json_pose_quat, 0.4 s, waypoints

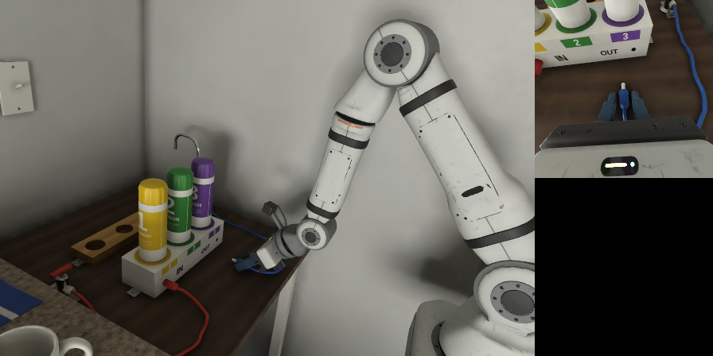R 560 -66 16, 71 -2 -71, -3 -100 -1, 27. Base. Camera 254 598 562, 35 -85 -40, -89 -43 13
{"arm": {"position": [0.560, -0.066, 0.016], "rotation": [0.004, 0.924, -0.016, 0.382], "gripper": 0.027}, "base": [0.000, 0.000, 0.000]}

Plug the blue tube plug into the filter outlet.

{"arm": {"position": [0.560, -0.065, 0.015], "rotation": [0.003, 0.924, -0.016, 0.382], "gripper": 0.000}}
